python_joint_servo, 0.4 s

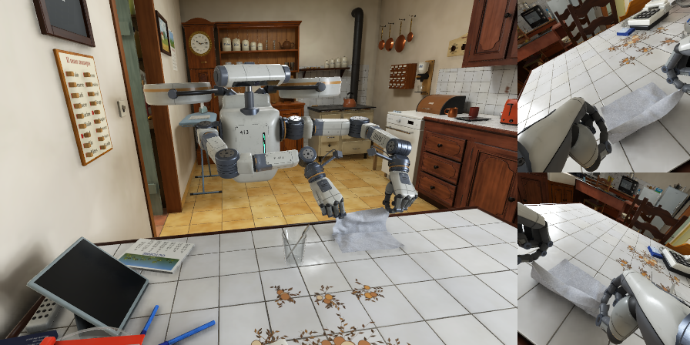R joints 76 -13 -86 76 39 -75 91, 435 234 831, -3 28 -96, 99 11 0, 0, tips 18 38 106, 19 51 107, 7 45 62, -10 43 56, -22 42 51. L joints 73 87 -79 87 104 -53 -2, 435 408 832, -11 -23 -97, -99 4 10, 0, tips 18 -38 106, 20 -49 107, 6 -44 67, -10 -42 59, -21 -40 53. Torso joints 464. Camera 1191 -105 1260, -94 11 -32, 13 99 -4
right.servo_j([1.324, -0.227, -1.500, 1.325, 0.686, -1.309, 1.585])
right.gripper.move(0.000)
right.move_thumb(0.018, 0.038, 0.106)
right.move_index(0.019, 0.051, 0.107)
right.move_middle(0.007, 0.045, 0.062)
right.move_ring(-0.010, 0.043, 0.056)
right.move_little(-0.022, 0.042, 0.051)
left.servo_j([1.268, 1.516, -1.385, 1.526, 1.815, -0.917, -0.038])
left.gripper.move(0.000)
left.move_thumb(0.018, -0.038, 0.106)
left.move_index(0.020, -0.049, 0.107)
left.move_middle(0.006, -0.044, 0.067)
left.move_ring(-0.010, -0.042, 0.059)
left.move_little(-0.021, -0.040, 0.053)
torso.move(0.464)

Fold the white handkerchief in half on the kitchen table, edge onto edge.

right.servo_j([1.355, -0.265, -1.525, 1.034, 0.843, -1.100, 1.401])
right.move_thumb(0.018, 0.044, 0.103)
right.move_index(0.020, 0.045, 0.104)
right.move_middle(0.007, 0.045, 0.063)
right.move_ring(-0.010, 0.042, 0.056)
left.servo_j([1.314, 1.212, -1.375, 1.144, 1.783, -1.088, -0.131])
left.move_thumb(0.018, -0.042, 0.104)
left.move_index(0.020, -0.046, 0.105)
left.move_middle(0.006, -0.045, 0.066)
left.move_ring(-0.011, -0.042, 0.058)
